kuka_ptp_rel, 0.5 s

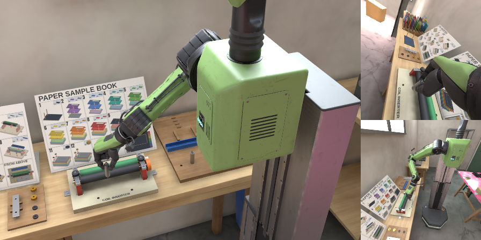R joints -40 55 121 -53 75, 324 -391 152, 6 -3 -100, 89 -46 6, 2, tips 15 35 124, 16 59 125, 7 44 63, -10 42 56. Torso joints 899. Base. Camera 386 633 1052, -24 -78 -58, -95 31 -1

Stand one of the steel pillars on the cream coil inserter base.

GRIP(0.0)
SET_base({forward 47.6, left 0.0, turn_left -0.07})
